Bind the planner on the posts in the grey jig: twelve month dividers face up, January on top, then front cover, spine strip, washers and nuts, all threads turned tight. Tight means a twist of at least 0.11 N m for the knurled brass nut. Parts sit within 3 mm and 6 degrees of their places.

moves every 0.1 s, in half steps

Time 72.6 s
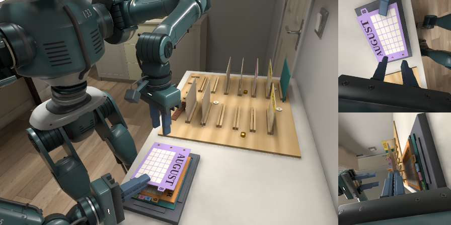C534 R482612343577510563495599490002e382558308 L492594368500600500435500576032e520526437

hold
R501500502
hold
R499500503
hold
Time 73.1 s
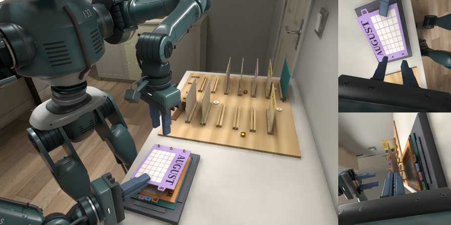C534 R482612344577510563495599490002e382558308 L492594368500600500435500576032e520526437

R500500500
hold
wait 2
R500500500496500502500 L516498509500496500500
R501502502494500501500 L538498520500492500500
R502502504490500503500 L568496538500488500500
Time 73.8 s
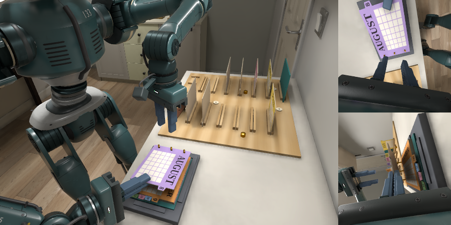C534 R482612344577513563494599487002e382557308 L497594371500600500432500573032e521525440

R502502504487500505540 L593494550500484500500
R502502504488500504540 L608492558500480500500
R502502504493500504540 L613494562500478500500
R499502503495500503540 L616494565500478500500
L618492564502478499500
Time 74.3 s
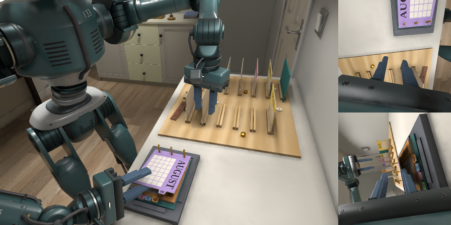C534 R482612345576520562491597479038e382555307 L525592388499600500420500559032e528527460

L616492565502478499500
L615492563499478498500e505500556
L616494565499478498500
L615496563500478500500
L615502563500480500500
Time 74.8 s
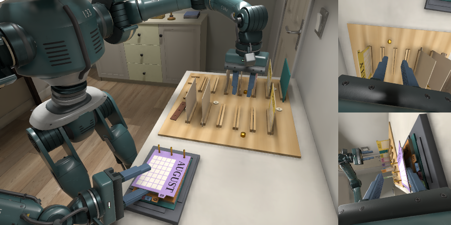C534 R482612345576520562491597479055e381555307 L556590405499600500409499542032e529528474

L614506561500482500500
L606506559502484499500
L595508554502486499500
R498500496 L570506537499490498500
R494500489 L544504522499494498500
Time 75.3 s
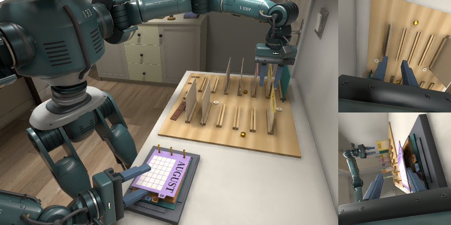C534 R482612345576520562491597479055e381555307 L578592418499600500405499531032e530532475

R488500477 L518500508
R479500466e492488498 L505500502
R475494457
R473488453500500500485
R473478453
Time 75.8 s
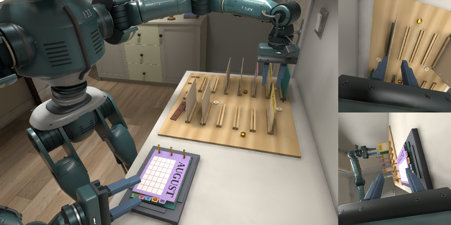C534 R477611335576520562491597479052e378552307 L581592419500600500405500530032e530532474

R476468459
R484468470
R490476481
R494488492
hold
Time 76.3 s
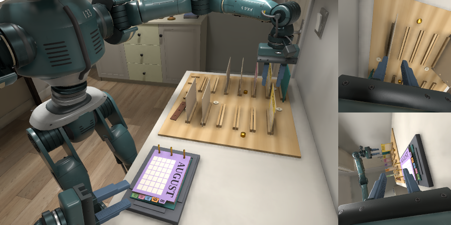C534 R473605328576520561491597479040e373548307 L581592419500600500405500530032e530532474

hold
hold
L504506498
L509512495
L515526494
L518536495
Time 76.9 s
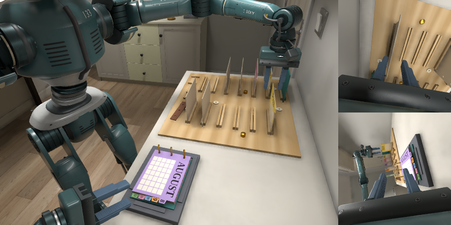C534 R473605328576520562491597479040e373548307 L582595418500600500405500530032e530534472

L514542497
L510540497
L505530497
L502520499500500500468
hold
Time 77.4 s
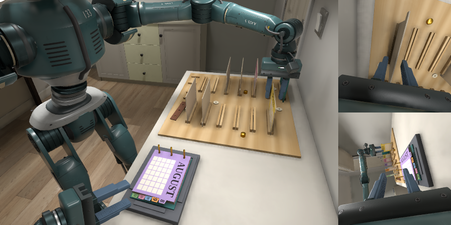C534 R473605328576520562491597479040e373548307 L585604417500600500405500530026e530538468

L500502500
hold
hold
hold
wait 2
R501498502499498498500 L500498500
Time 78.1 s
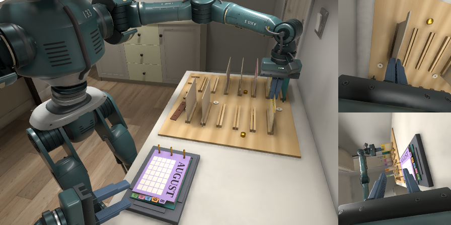C534 R473605328576520562491597479040e373548307 L585604417500600500405500530001e530538468

R505490509497498495500 L500490500
R509478520494496489500 L500476500
R512460539489494479500 L501448497498502505500
R517444557482492471500 L497422495497504511500
R519434565479492466500e496494500 L485406490495508516500
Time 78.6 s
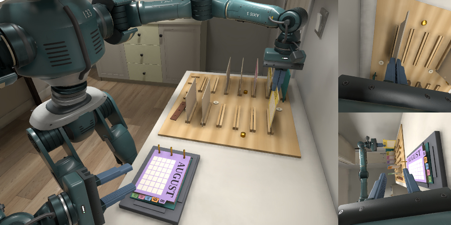C534 R476597336576514564506596471040e372548307 L585593417496600499405497531001e530535467

R521432568478490464500 L468404487493508520500
R522434570478490464500 L436424487493508524500
R523438572477490462500 L403446488494510526500e500472543
R520450571479490461500 L381466489495510528500
R520460571479490461500 L366472488495510528500
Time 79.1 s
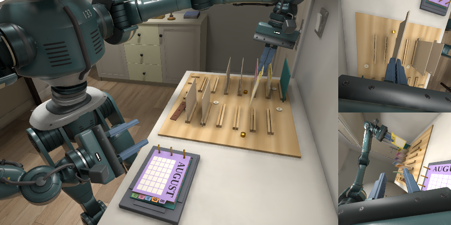C534 R481581355572502569540580456040e374549307 L566576413475597494411479540001e529527472

R521470568480490463500 L362478488495510528500
R522472570478490464500 L360478489495510528500
R521476568479490466500 L360478489494510531500
R519478565480490467500e540520503 L363478485493508529500
R519484558486492474500e540514503 L371482480495508525500
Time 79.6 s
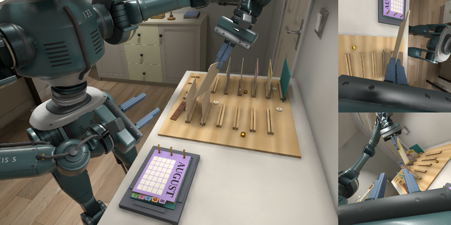C534 R487574373565493576567554448040e383555307 L530569410452587491422462549001e529528484

R521488548492496484500 L384484474496506522500
R522492533496498493500 L405492462498504517500
R520496525 L428500455498502510500
R516498517 L453504459
R508498511 L471504470
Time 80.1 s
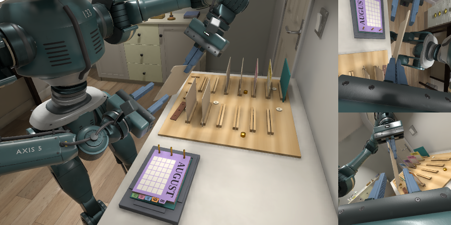C534 R492572382562491578572546448040e391558309 L508568400442581492428454552001e529529479

R506500506 L485502485
hold
R500500500
hold
R500500500500500500460
R500500500
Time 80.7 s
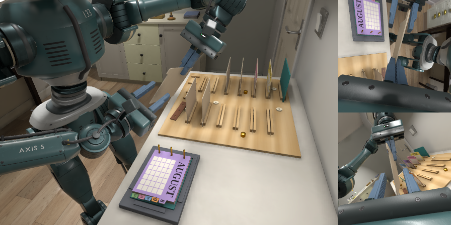C534 R492572382562491578572546448039e392558309 L506568398442581491428454552001e529529478

hold
hold
hold
hold
hold
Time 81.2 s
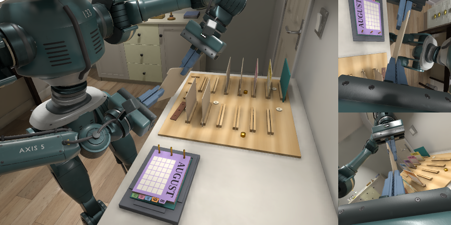C534 R492572382562491578572546448002e392558309 L506568398442581491428454552001e529529478

hold
L500500500500500500531
hold
hold
hold
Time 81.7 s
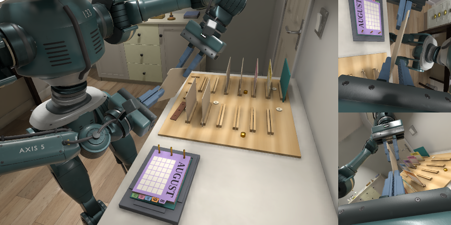C534 R492572382562491578572546448002e392558309 L506568398442581491428454552023e529529478

hold
hold
hold
R497504499 L503496501
R494510497 L505492502
R487520489504502507500 L508486498499502498500
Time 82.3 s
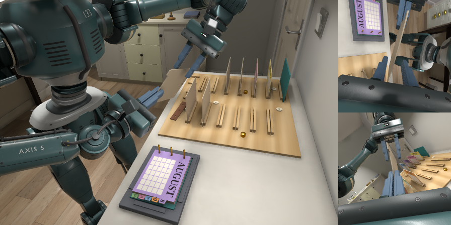C534 R492572382562491578572546448002e391559309 L507567399442581491428454552032e529528478

R483530473510504515500 L509484495
R479542443523506531500 L500492484500506491500
R478552417536508546500 L490504473500508482500
R476560392545512558500e458474493 L479514461500512475500
R476562388549512562500e469468494 L474520455499514473500
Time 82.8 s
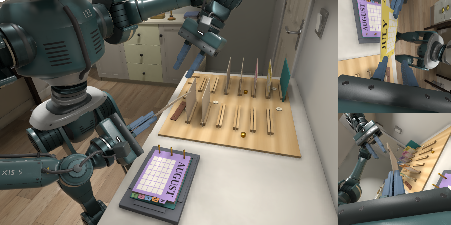C534 R486584366570495572548577459002e382557308 L506567394451587494427462557032e529525471

R478564391546512561500 L469526451498514471500
R480564407540510553500 L471534450499514469500
R483564425533508544500 L468554445500516466500
R489558445524506532500 L465570439499518464500e478486421
R493550461517504523500 L462584437498520462500
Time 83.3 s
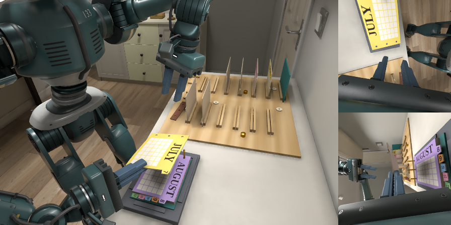C534 R481601343576505565505599487002e379553307 L498579379478597500428484568032e525521453

R494540472513502516500 L465584439499518464500
R496526484507502510500 L472572452498514471500
R499512494503502505500 L483548468499510480500
L490522485
L497506495
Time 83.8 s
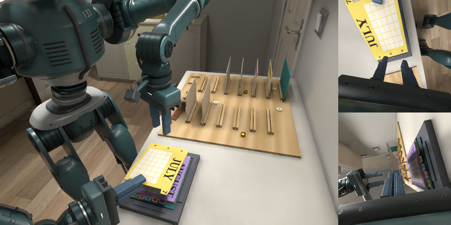C534 R481607339576508564496600493002e381555307 L492594369500600501435499576032e519522436

hold
hold
R504502507
R508506514500498500500
R509512520
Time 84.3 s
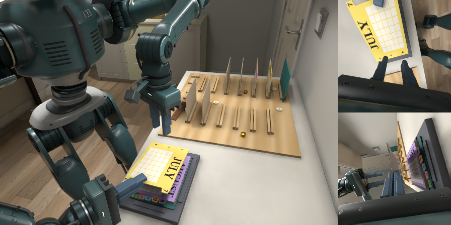C534 R481607340576508564496600493002e381555307 L492594368500600500435499576032e519522437

R508514519
R505514513
R503512505
R501510502
R501506502
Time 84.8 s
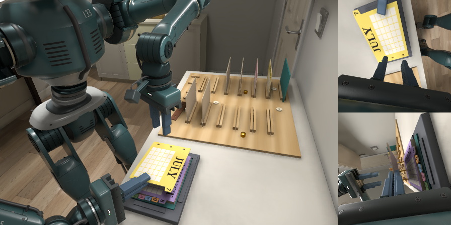C534 R482610343576508565496600493002e383558308 L492594368500600500435499576032e519522437

R500504500498500501500
R499504498
R500504500496500502500
R500504500495500503500
hold
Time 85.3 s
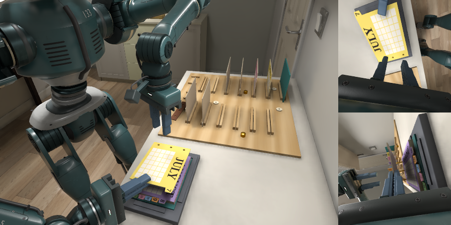C534 R482611343576510565495599490002e383557308 L492594368500600500435499576032e519522437

R500500500
hold
hold
hold
R500500500496500500500 L508498514499496498500
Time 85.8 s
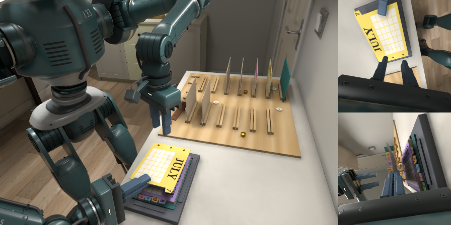C534 R482611343576511565494599490002e383557308 L492594368500600500435499576032e519522437

R501502502494500501500 L518498534499492498500
R502504504490500503500 L534496563500484500500
R502504504489500506540e503480496 L546494586500480500500
R501502502491500505540 L555492602500476500500
R502500504494500501540 L556490609500474500500
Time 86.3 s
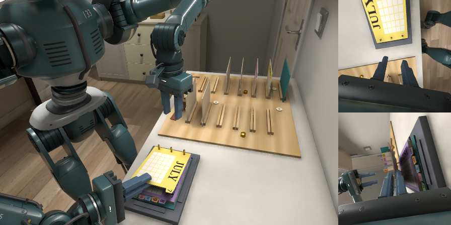C534 R483612344575518564492598482011e384554307 L501592386500600499424501565032e525520455

R501502502496500500540 L558492612501472502500
R500500500498500501500 L560492613501472502500
R500500500 L559494611502474499500e496504624
L559496609502474499500
L558500612502476499500
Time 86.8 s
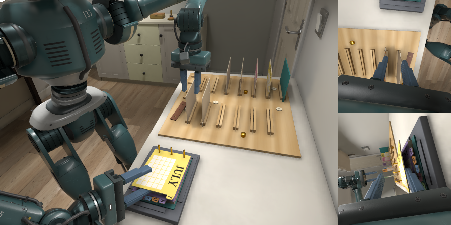C534 R483612344575519563491598480051e384554307 L516590415500600499411500545032e526522489

L558504612503478501500
L552506597502482499500
L542508578502484499500
L529506550502490499500
L517502527
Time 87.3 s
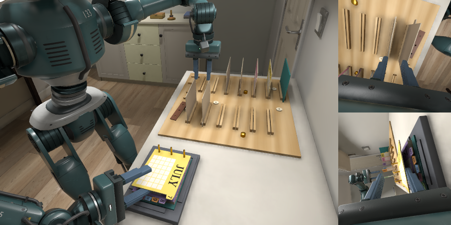C534 R483612344575519563491598481051e384554307 L527592438500600500405500531032e519531512

R497500495 L507500510
R493500488 L501500502500498500500
R485500476 L500500500
R479500466 L500500500500500500500
R476494459
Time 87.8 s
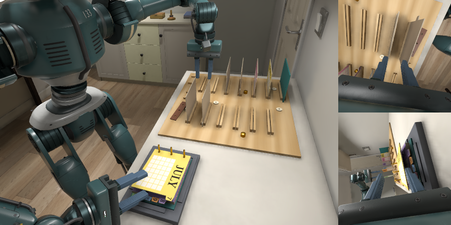C534 R480612339575519563491598481051e381553307 L528592439500600500405500530032e518531514

R474486455500500500489
R475476457
R477468462
R484470474
R490478485
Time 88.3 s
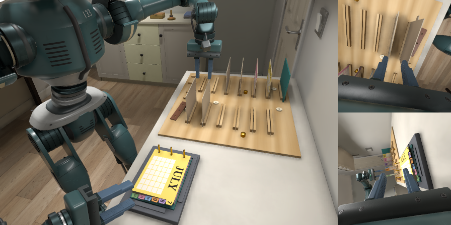C534 R474606329575519563491598481040e375549307 L528592439500600500405500530032e518531514

R496488493
hold
hold
hold
L504506498
L510512497
